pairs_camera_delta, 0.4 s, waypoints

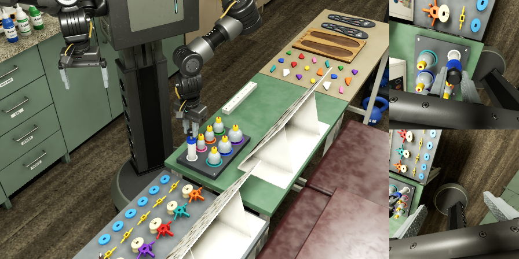R -337 -143 1349, 2 77 64, -100 4 -1, 110. L -13 7 1525, 2 77 64, -82 -35 45, 26. Base. Camera 1125, -2 -77 -64

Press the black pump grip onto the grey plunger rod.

R: position x=+0 y=+0 z=+0 rotation rx=-0.1 ry=+0.0 rz=+0.1 | L: position x=+0 y=+0 z=-1 rotation rx=-0.1 ry=+0.0 rz=+0.0 grip=+14
